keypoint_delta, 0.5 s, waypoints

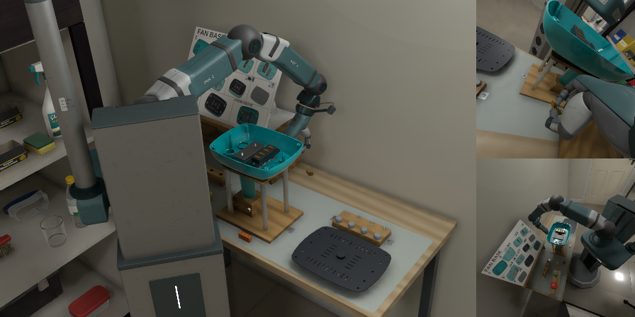R 126 1031 1596, 15 99 -4, -87 11 -49, 1, tips 18 34 106, 19 57 108, 6 44 64. Base. Camera 1194, -4 54 84, 100 7 0

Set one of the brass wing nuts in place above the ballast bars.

R498379493497501498505500502t501504498i501494497m500500498 B500500500
